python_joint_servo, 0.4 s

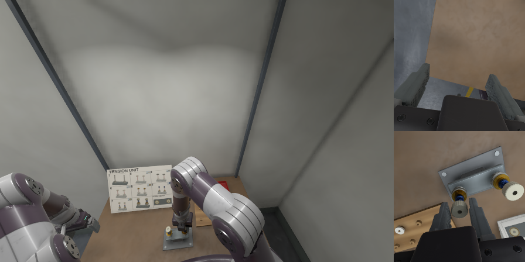R joints -32 35 37 102 0 7 -130, 328 -18 145, 0 0 -100, 30 95 0, 33. L joints 37 42 4 107 0 27 -37, 380 429 237, 0 0 -100, 0 -100 0, 94. Torso joints 884. Base. Camera 29 -18 959, 81 -19 -56, -23 -97 0
right.servo_j([-0.566, 0.607, 0.647, 1.777, 0.000, 0.114, -2.268])
right.gripper.move(0.033)
left.servo_j([0.643, 0.740, 0.073, 1.865, 0.000, 0.465, -0.644])
left.gripper.move(0.094)
torso.move(0.884)
base.move(0.000, 0.000, 0.000)

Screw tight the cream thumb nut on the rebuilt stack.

right.servo_j([-0.566, 0.582, 0.689, 1.748, -0.015, 0.126, -2.861])
right.gripper.move(0.021)
left.servo_j([0.644, 0.749, 0.055, 1.873, 0.001, 0.466, -0.645])
torso.move(0.883)
